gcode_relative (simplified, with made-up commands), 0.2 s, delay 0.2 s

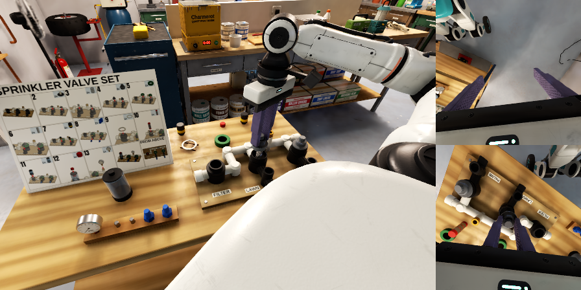R 302 -460 138, 0 1 -100, 17 98 1, 30. L 345 440 338, 0 0 -100, 0 100 0, 128. Base. Head -50 42. Camera 123 -64 488, 48 -57 -67, -77 -64 0

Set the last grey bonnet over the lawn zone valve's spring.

T1 G91 G1 X0.0 Y0.0 Z0.0 A0.0 B0.0 C0.0 S20.0
